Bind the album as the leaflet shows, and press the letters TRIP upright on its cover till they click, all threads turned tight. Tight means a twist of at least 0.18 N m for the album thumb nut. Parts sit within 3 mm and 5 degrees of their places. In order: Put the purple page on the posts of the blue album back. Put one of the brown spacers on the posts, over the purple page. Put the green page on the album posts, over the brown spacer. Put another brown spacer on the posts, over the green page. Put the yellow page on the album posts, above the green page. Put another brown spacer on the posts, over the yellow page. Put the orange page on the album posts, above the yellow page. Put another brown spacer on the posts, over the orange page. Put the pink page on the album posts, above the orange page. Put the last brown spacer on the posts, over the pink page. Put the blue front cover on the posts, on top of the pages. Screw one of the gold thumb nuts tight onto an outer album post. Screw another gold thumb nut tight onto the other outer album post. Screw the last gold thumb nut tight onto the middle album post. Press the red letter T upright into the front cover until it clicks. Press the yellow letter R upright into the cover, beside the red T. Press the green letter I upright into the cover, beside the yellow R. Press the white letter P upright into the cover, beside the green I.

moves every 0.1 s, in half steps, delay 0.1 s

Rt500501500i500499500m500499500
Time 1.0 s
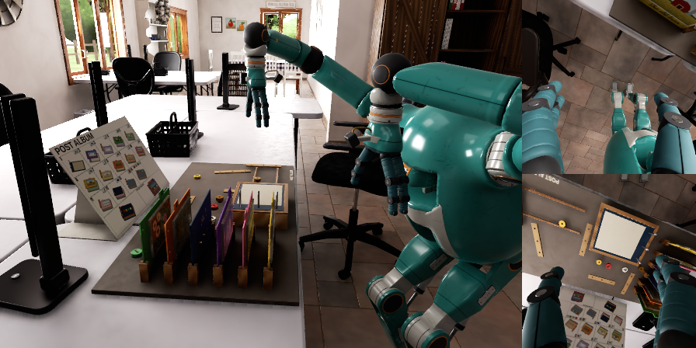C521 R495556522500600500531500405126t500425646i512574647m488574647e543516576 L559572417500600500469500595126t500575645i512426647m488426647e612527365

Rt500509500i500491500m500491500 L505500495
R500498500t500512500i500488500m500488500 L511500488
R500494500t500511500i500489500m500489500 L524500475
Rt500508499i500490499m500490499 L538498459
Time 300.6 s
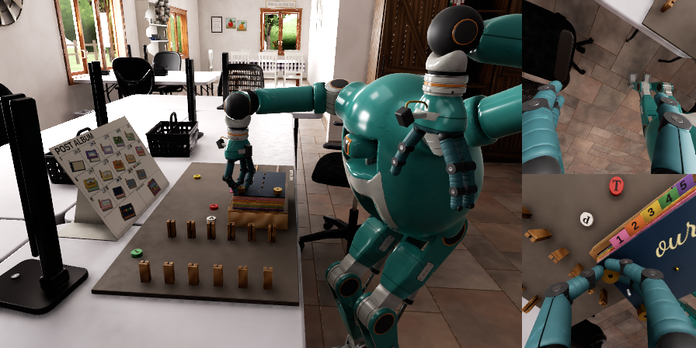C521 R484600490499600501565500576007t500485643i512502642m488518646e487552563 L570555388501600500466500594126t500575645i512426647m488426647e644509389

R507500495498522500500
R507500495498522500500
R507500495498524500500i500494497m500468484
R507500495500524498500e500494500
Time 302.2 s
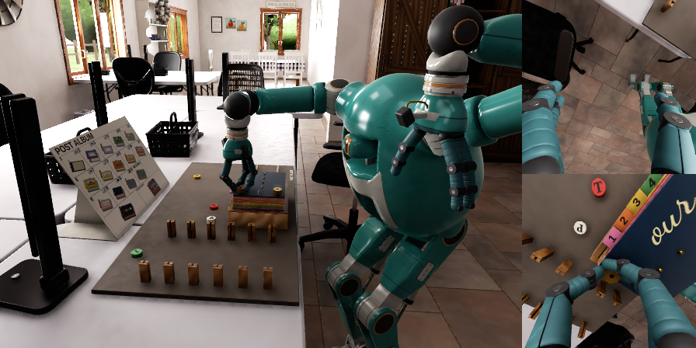C521 R483600490499600501581500559006t500486643i512499642m488520646e487552563 L570555388501600500466500594126t500575645i512426647m488426647e644509389

hold
Ri500502501m500464481
hold
R500500500500500500500
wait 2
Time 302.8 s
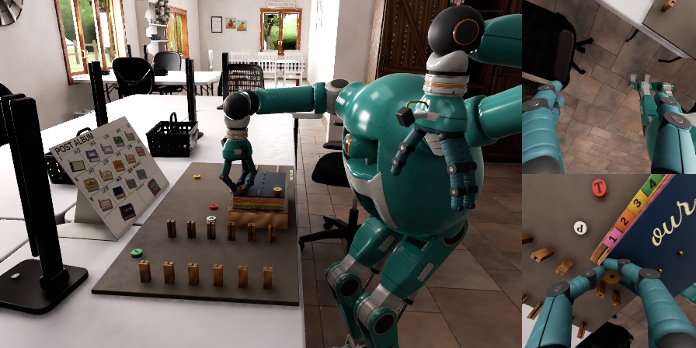C521 R483601490500600501580500560006t500487643i512500643m488521646e487552563 L570555388500600500466500594126t500575645i512426647m488426647e644509389

Rt500526485m500463480
Rt500525486m500468484
Rt500513494m500482493
Rt500499500i500501500m500500501
Rt500498500i500502500m500501500
Rt500497500i500503500m500502500
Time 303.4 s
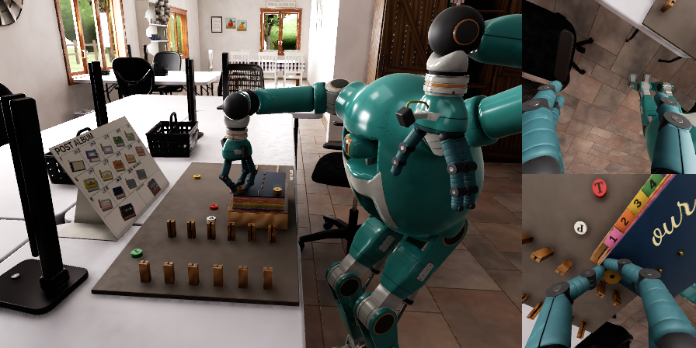C521 R483600490500600501580500560010t500484644i512501643m488523647e487552563 L570555388500600500466500594126t500575645i512426647m488426647e644509389

Rt500497500i500505501m500503500
Rt500491501i500517502m500507500
Rt500491501i500525503m500507500
Rt500493501i500527502m500503499
Ri500516502m500498500
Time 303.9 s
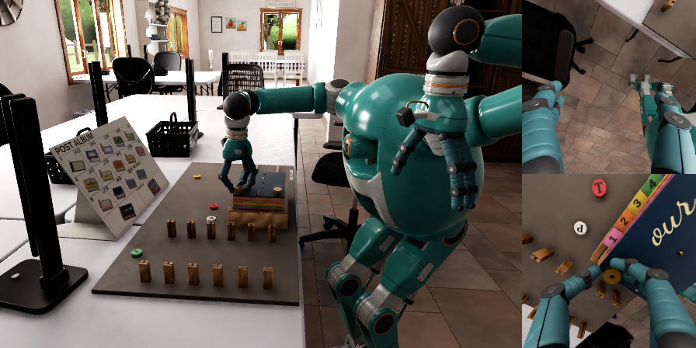C521 R483600490500600501580500560030t500477644i512519645m488529647e487552563 L570555388500600500466500594126t500575645i512426647m488426647e644509389

Rt500498501i500503501m500496500
R502500500i500497501
R504498499500502500500i500496500
R504494499
